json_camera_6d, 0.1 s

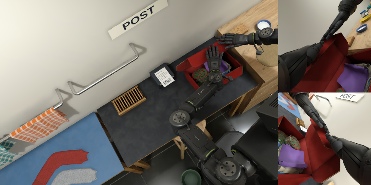R 516 -257 1410, -23 22 95, -96 -23 -17, 27, tips 47 87 62, 22 122 79, 3 131 83, -14 122 82, -33 103 72. L 425 -172 1396, 20 -14 97, 6 99 13, 25, tips 47 -87 62, 22 -120 81, 3 -129 86, -15 -122 82, -33 -104 71. Base. Camera 1502, -19 -34 -92
{"right": {"position": [0.516, -0.257, 1.410], "rotation": [-0.184, 0.947, -0.263, -0.956, -0.235, -0.174], "gripper": 0.027, "thumb": [0.047, 0.087, 0.062], "index": [0.022, 0.122, 0.079], "middle": [0.003, 0.131, 0.083], "ring": [-0.014, 0.122, 0.082], "little": [-0.033, 0.103, 0.072]}, "left": {"position": [0.425, -0.172, 1.396], "rotation": [0.978, -0.035, -0.205, 0.062, 0.990, 0.129], "gripper": 0.025, "thumb": [0.047, -0.087, 0.062], "index": [0.022, -0.120, 0.081], "middle": [0.003, -0.129, 0.086], "ring": [-0.015, -0.122, 0.082], "little": [-0.033, -0.104, 0.071]}, "base": [0.000, 0.000, 0.000]}

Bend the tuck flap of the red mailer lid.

{"right": {"position": [0.519, -0.251, 1.419], "rotation": [-0.218, 0.928, -0.302, -0.954, -0.268, -0.135], "gripper": 0.011, "thumb": [0.047, 0.087, 0.062], "index": [0.022, 0.108, 0.092], "middle": [0.006, 0.119, 0.095], "ring": [-0.014, 0.121, 0.082], "little": [-0.033, 0.103, 0.072]}, "left": {"position": [0.425, -0.170, 1.405], "rotation": [0.976, -0.041, -0.213, 0.063, 0.993, 0.097], "gripper": 0.022, "thumb": [0.047, -0.087, 0.062], "index": [0.022, -0.121, 0.081], "middle": [0.003, -0.124, 0.092], "ring": [-0.015, -0.112, 0.091], "little": [-0.033, -0.103, 0.072]}, "base": [0.000, 0.000, 0.000]}
